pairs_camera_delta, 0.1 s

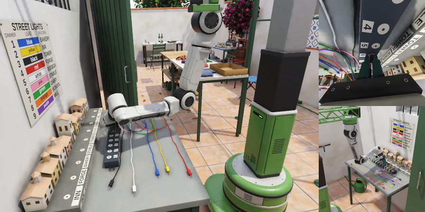R -250 117 1048, -29 57 77, -85 22 -48, 11. Base. Camera 562, -3 -92 -38

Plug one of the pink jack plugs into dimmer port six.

position x=+1 y=+0 z=+1 rotation rx=-0.5 ry=+0.1 rz=-0.6 grip=+15 | base forward=+0 left=+0 turn_left=+0.0
